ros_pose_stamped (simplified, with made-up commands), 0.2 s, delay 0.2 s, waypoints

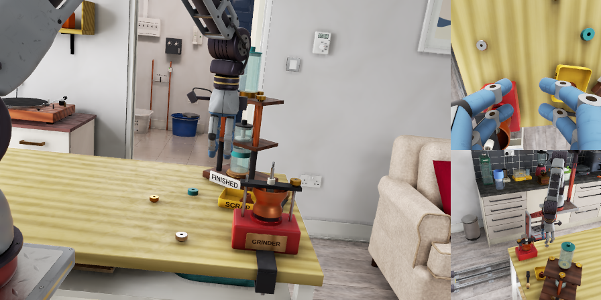R 729 -329 192, 0 -1 -100, 100 -6 0, 33, tips 18 -24 147, 18 25 146, -18 24 146, -18 -25 147. Base. Camera -230 -342 454, 96 0 -26, 3 -100 10
pose: {position: {x: 0.7288, y: -0.3285, z: 0.1921}, orientation: {x: 0.728, y: 0.686, z: -0.004, w: 0.005}}
gripper: {position: 0.0328}
thumb: {thumb_x: 0.0184, thumb_y: -0.0242, thumb_z: 0.1466}
index: {index_x: 0.0184, index_y: 0.0246, index_z: 0.1464}
middle: {middle_x: -0.0184, middle_y: 0.0240, middle_z: 0.1464}
ring: {ring_x: -0.0184, ring_y: -0.0246, ring_z: 0.1466}
base: {forward: 0.0000, left: 0.0000, turn_left: 0.000}

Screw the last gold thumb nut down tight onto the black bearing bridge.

pose: {position: {x: 0.7740, y: -0.2461, z: 0.1554}, orientation: {x: 0.747, y: 0.665, z: -0.001, w: 0.003}}
thumb: {thumb_x: 0.0183, thumb_y: -0.0240, thumb_z: 0.1468}
index: {index_x: 0.0184, index_y: 0.0238, index_z: 0.1465}
middle: {middle_x: -0.0184, middle_y: 0.0237, middle_z: 0.1461}
ring: {ring_x: -0.0184, ring_y: -0.0248, ring_z: 0.1466}
